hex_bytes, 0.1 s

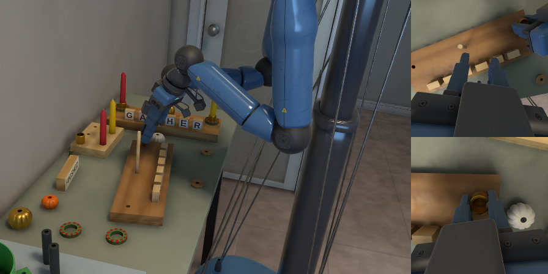R -117 736 1391, -33 94 -6, -18 0 98, 27. L -80 599 1239, -36 90 22, 52 0 86, 33. Base. Camera 803, 5 46 89, 99 -11 0

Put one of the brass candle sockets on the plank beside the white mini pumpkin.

7FE7F782D800800800D04800800800800800800A77800800800
